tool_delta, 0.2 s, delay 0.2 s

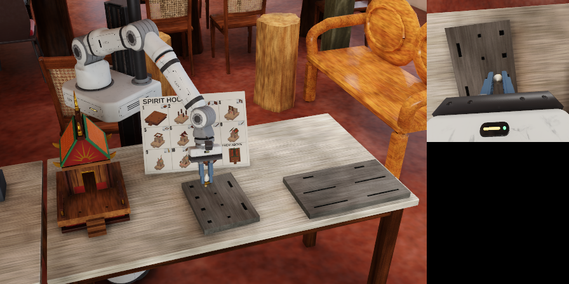R -44 998 1379, 3 95 -31, -96 -6 -28, 18. Base. Camera 1105, -1 52 85, 100 2 0

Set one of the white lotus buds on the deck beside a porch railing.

R525574490506488467482 B500500500
